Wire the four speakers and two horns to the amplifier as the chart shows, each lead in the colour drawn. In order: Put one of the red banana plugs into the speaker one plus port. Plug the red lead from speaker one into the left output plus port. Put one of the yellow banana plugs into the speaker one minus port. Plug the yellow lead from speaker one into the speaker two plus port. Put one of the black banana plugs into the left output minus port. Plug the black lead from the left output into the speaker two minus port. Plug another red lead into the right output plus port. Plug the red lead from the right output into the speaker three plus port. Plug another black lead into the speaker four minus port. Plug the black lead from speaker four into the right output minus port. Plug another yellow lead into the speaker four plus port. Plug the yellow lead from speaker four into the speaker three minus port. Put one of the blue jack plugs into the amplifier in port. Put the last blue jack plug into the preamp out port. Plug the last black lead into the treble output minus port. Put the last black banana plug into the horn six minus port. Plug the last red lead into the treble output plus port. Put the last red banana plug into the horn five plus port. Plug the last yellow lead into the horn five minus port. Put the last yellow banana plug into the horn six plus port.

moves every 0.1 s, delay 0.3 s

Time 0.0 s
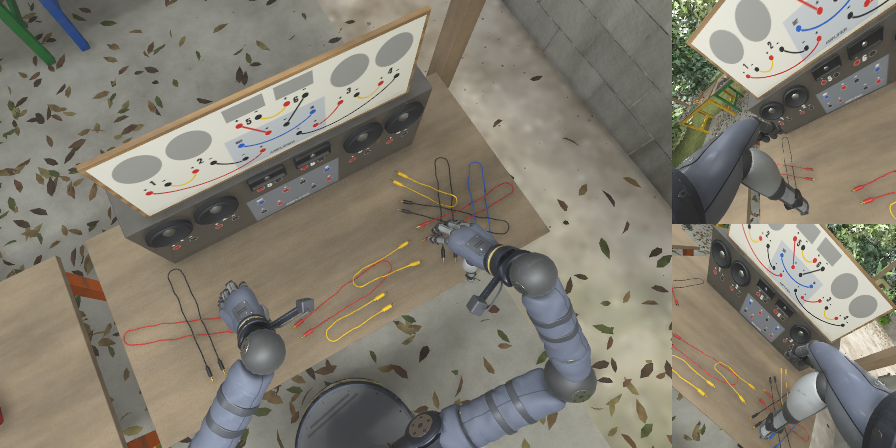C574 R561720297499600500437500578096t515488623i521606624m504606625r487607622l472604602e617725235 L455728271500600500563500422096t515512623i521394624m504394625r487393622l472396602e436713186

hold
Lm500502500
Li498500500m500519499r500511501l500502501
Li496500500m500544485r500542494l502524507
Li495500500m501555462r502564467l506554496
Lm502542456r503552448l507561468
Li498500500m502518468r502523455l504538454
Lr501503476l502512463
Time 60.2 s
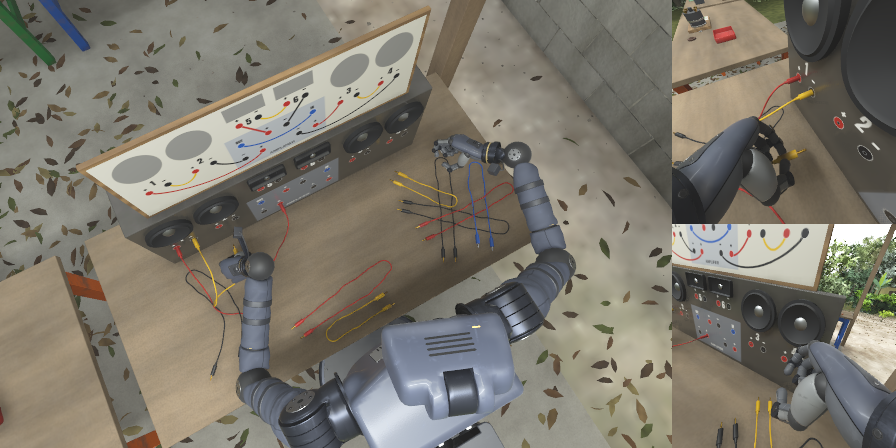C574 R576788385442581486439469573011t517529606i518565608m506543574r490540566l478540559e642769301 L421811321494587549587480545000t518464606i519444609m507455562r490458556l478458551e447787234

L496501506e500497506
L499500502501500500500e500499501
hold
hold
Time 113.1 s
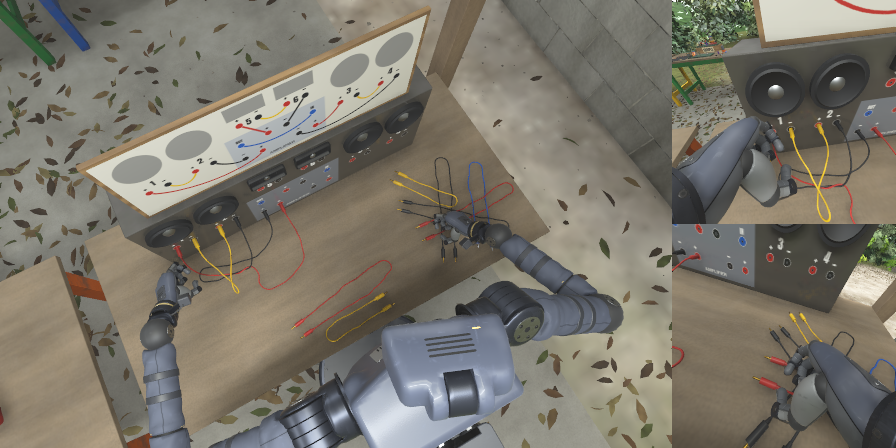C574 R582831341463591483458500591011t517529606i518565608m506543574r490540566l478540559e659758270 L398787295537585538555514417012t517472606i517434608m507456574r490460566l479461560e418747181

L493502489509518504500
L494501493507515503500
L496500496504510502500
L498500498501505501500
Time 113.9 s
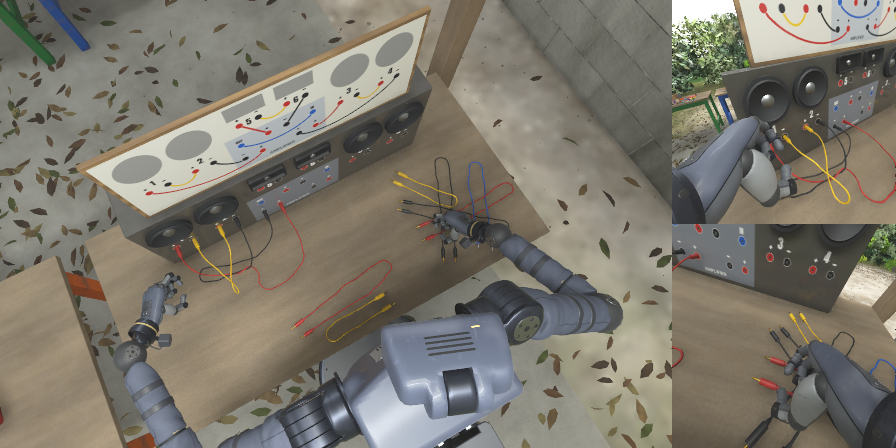C574 R582831341463591483458500591011t517529606i518565608m506543574r490540566l478540559e659758270 L394788289543581540526531409012t517472606i517434608m507456574r490460566l479461560e423759184

R491514496
R490517495
R492516495
R495512497
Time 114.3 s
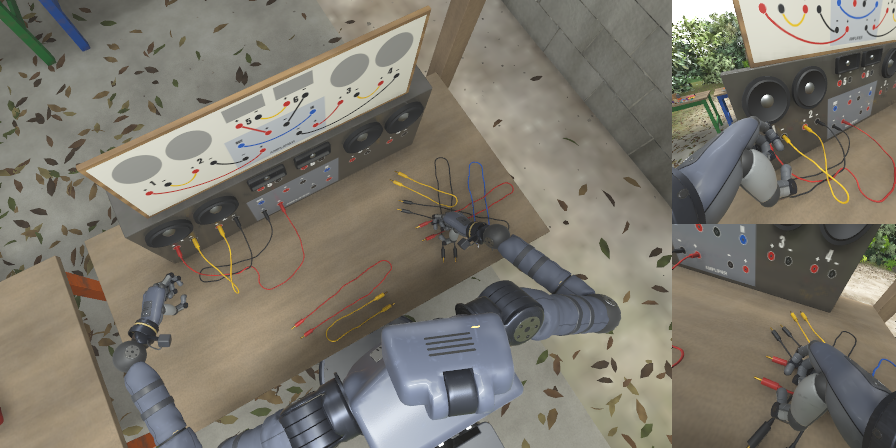C574 R580835340463591483458500591011t517529606i518565608m506543574r490540566l478540559e657761270 L394788289544581540526531409012t517472606i517434608m507456574r490460566l479461560e423759184

R499508499
R501506500
R500504500
hold
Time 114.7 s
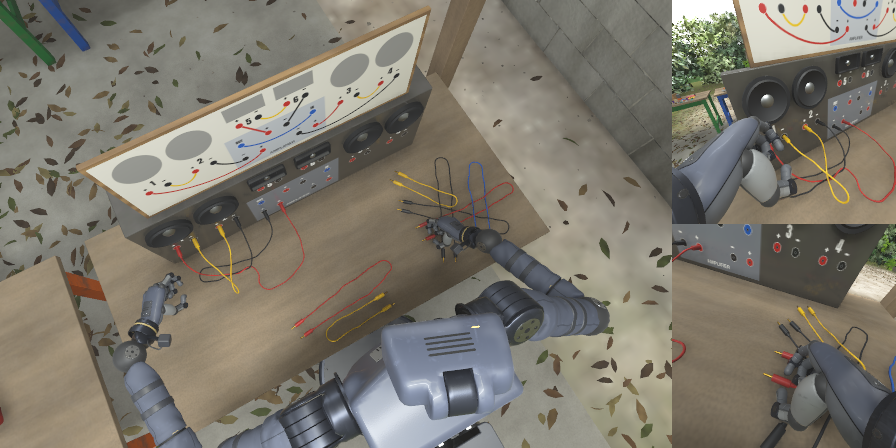C574 R578839339463591483458500591011t517529606i518565608m506543574r490540566l478540559e654765269 L394788289544581540526531409012t517472606i517434608m507456574r490460566l479461560e423759184

hold
R500500500t500505500i500495500
R500499500
Ri501495500
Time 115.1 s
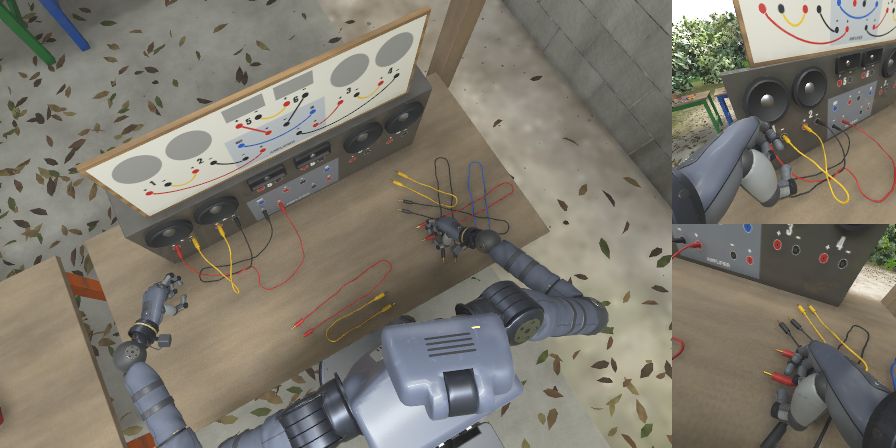C574 R578840339463591483458499591011t517529606i518565608m506543574r490540566l478540559e654766269 L394788289544581540526531409012t517472606i517434608m507456574r490460566l479461560e423759184

Ri501495500
Ri501495500
Rt500501500i500495500
Rt500502498i500496497r500500499
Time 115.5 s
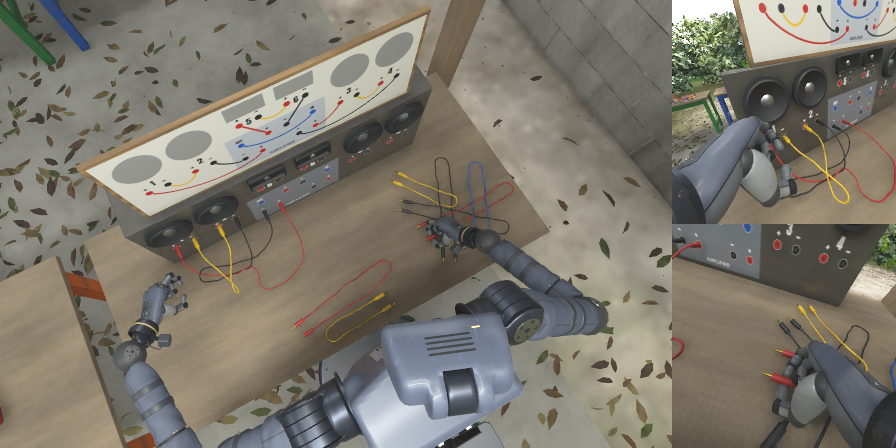C574 R578840339463591483458500591003t517534606i518560608m506543574r490540566l478540559e654765269 L394788289544581540526531409012t517472606i517434608m507456574r490460566l479461560e423759184

Rt502513493i503488492m500500498r500500497l501500498
Rt503521486i505481485m500500497
Rt504523485i504480484m500500497r500500497l501500497
Rt504524484i502478484m500500497r500500497
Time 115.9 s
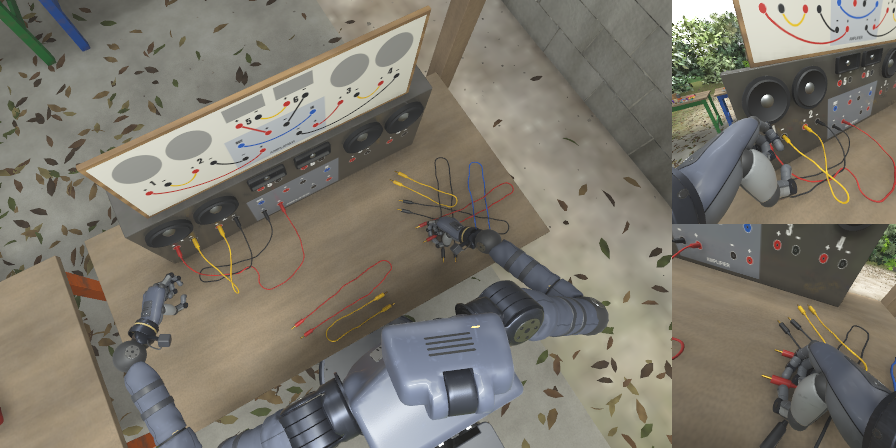C574 R578840339463591483458500591000t517534605i520556607m506543573r490540565l479540559e654765269 L394788289544581540526531409012t517472606i517434608m507456574r490460566l479461560e423759184

Rt504524485i504478485m500500497l500500498
Rm500500497r500500497l500500498
Rm500500497l500500498
hold
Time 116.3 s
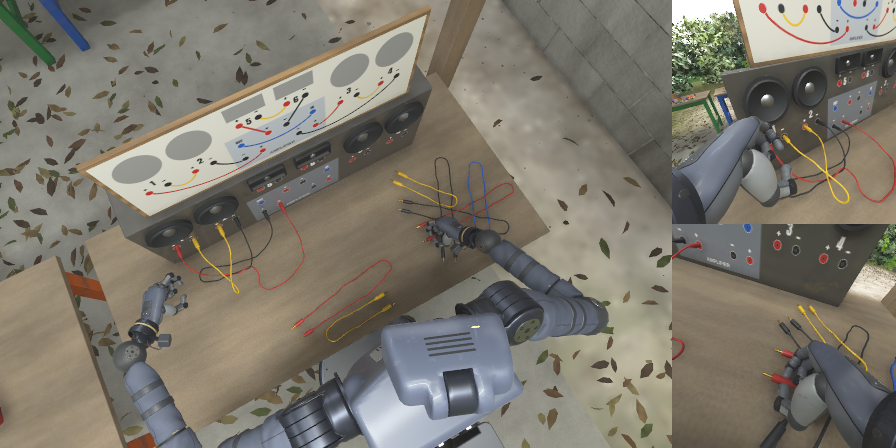C574 R578840339463591483458500591000t517536605i519556607m506543569r490540561l479540556e654765269 L394788289544581540526531409012t517472606i517434608m507456574r490460566l479461560e423759184

Rt504524483i505478483m500500497r500501497l500501498
hold
R499496500499501500500
R498491500499503500500m500501498r500501498l500501498
R496486501496507499500
